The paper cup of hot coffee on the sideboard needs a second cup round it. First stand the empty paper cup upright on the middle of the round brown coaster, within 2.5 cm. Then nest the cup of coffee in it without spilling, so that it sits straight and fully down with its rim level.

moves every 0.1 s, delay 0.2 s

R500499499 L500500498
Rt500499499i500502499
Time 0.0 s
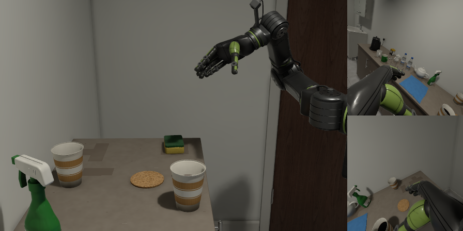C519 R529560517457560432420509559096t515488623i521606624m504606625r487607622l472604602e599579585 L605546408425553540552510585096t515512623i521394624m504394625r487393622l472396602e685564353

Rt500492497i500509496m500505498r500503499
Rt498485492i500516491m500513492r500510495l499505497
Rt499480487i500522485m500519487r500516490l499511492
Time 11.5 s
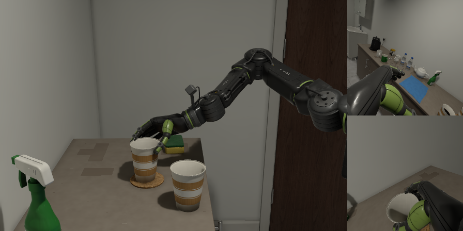C519 R479613505444556438424497565074t515502625i520591625m504591625r488587622l473588610e571567574 L605546408425553540552510585096t515512623i521394624m504394625r487393622l472396602e685564353

Rt500495500i500505500m500505500r500505500l500504499
R501498499t500487499i500513499m500515500r500518500l500512495
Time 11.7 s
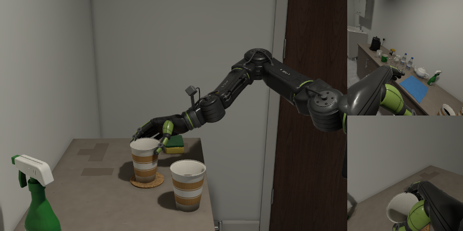C519 R479613505444556438424497565074t515502624i521592625m504591625r488587622l472589609e571567574 L605546408425553540552510585096t515512623i521394624m504394625r487393622l472396602e685564353

R503494501t500480494i500523491m500523494r500523496l499523486
R506487505t500479491i500520491m500518494r500526492l500521487
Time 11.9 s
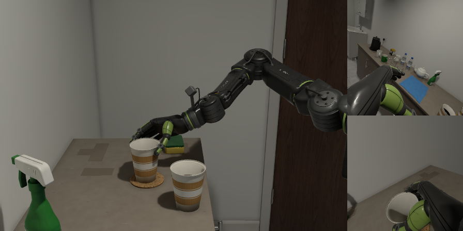C519 R479614505444556438424497565080t515499624i521594625m504593625r488589622l472591609e571567574 L605546408425553539552510585096t515512623i521394624m504394625r487393622l472396602e685564353

R511477508500498500500t501486493m500514493r500516492l500513491
R516470511500495500500t500493496
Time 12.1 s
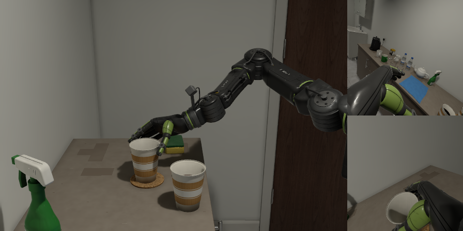C519 R479613506444556438424497565096t515488623i521606624m504606625r488604622l472601604e571567575 L605546408425553539552510585096t515512623i521394624m504394625r487393622l472396602e685564353

R519468509501491500500t500498498l499504497
R521470503502488500500l499504497
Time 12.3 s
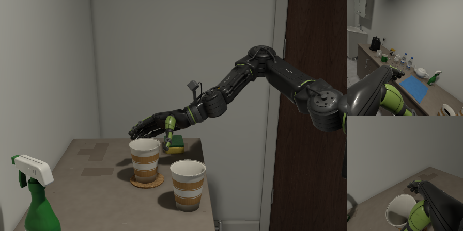C519 R481610507445556438424497565096t515478618i521616618m504614620r488615617l473610598e575564576 L605546408425553540552510585096t515512623i521394624m504394625r487393622l472396602e685564353

R521479492502487499500l499504497
R520489482501487499500
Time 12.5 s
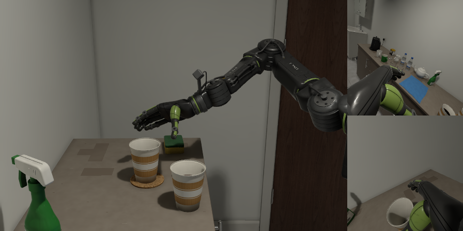C519 R486602510449556435420496560096t515475616i521619617m504619618r487620614l473612596e583558577 L605546408425553540552510585096t515512623i521394624m504394625r487393622l472396602e685564353

R520498474501486500500
R523502468501485500500e502492496
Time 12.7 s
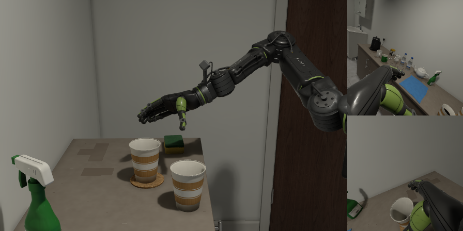C519 R491597509456557431414496552096t515475615i521619616m504619618r487620614l472615594e589552576 L606546408425553539552510585096t515512623i521394624m504394625r487393622l472396602e685564353

R526503467502484500500e501490495
R527504467502484499500e499491495
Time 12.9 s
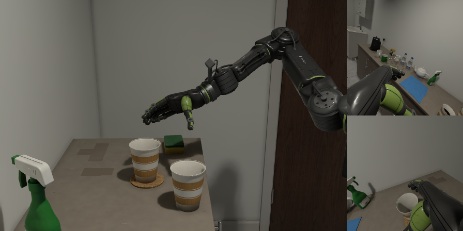C519 R495596503463558427410496543096t515475615i521619616m504619618r487620614l472615594e591550575 L605546408425553539552510585096t515512623i521394624m504394625r487393622l472396602e685564353

R524504470501486499500
R519507475501489500500
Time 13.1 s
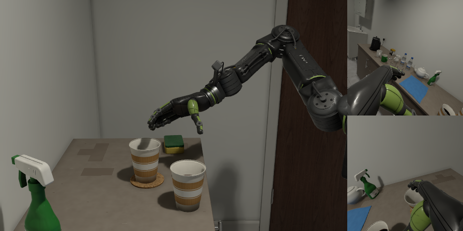C519 R500597498470558425406496534096t515475615i521619616m504619618r487620614l472615594e591548574 L605546408425553539552510585096t515512623i521394624m504394625r487393622l472396602e685564353

R511508482501493500500
R505507489
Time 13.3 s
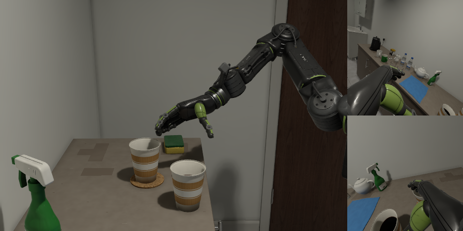C519 R507598489481560422402496521096t515475615i521619616m504619618r487620614l472615594e590547573 L605546408425553539552510585096t515512623i521394624m504394625r487393622l472396602e685564353

R502504494500499500500
hold
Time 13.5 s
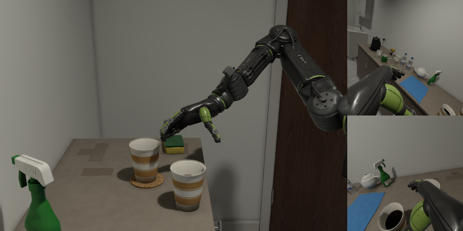C519 R510600485485560422401496515096t515475615i521619616m504619618r487620614l472615594e588549574 L605546408425553539552510585096t515512623i521394624m504394625r487393622l472396602e685564353

hold
hold
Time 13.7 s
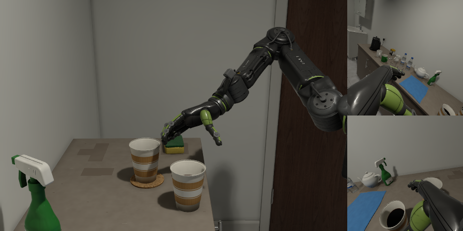C519 R511601484486560421401496515096t515475615i521619616m504619618r487620614l472615594e587550574 L605546408425553539552510585096t515512623i521394624m504394625r487393622l472396602e685564353

R499503495t500508506i500494504m500489507r500489507l500495504
R499508490t500511507
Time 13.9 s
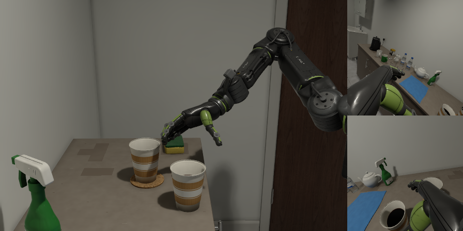C519 R511601484486560421401496514096t515475615i521619616m504619618r487620614l472615594e587551574 L605546408425553539552510585096t515512623i521394624m504394625r487393622l472396602e685564353

R498514484i500493504m500494503r500495503l500495504
R497518479i500493504m500497501r500497502l500496503
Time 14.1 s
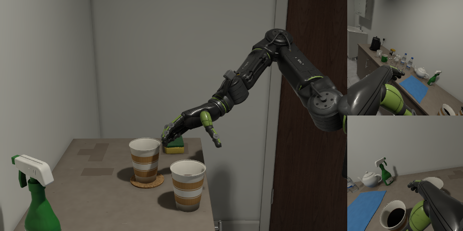C519 R510602483486560421401496514096t515478618i521616618m504615621r488615617l472612597e586552574 L606546408425553539552510585096t515512623i521394624m504394625r487393622l472396602e685564353

R497519477l499498501
R498517479m500498501
